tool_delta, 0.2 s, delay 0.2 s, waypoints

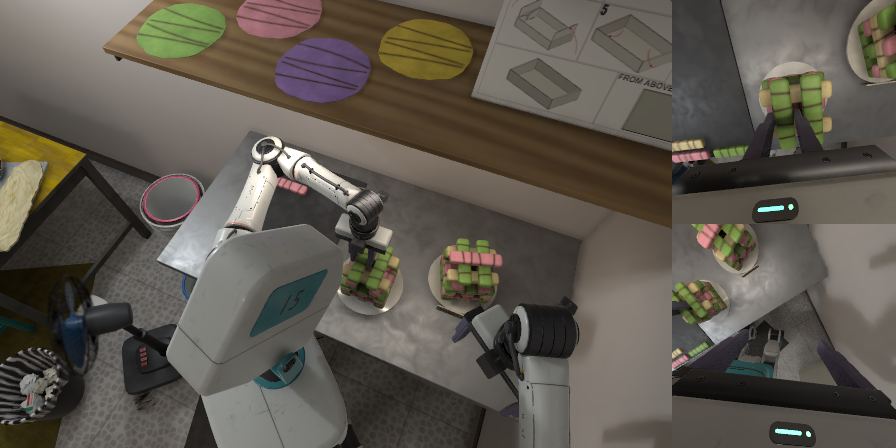R 234 764 141, 0 100 0, 45 0 -89, 128. L 38 1010 479, 0 100 0, 92 0 -40, 36. Base. Camera 1175, -3 86 50, 100 3 0

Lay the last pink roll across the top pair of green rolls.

R499501499500500500500 L525459461500500500500 B499500500
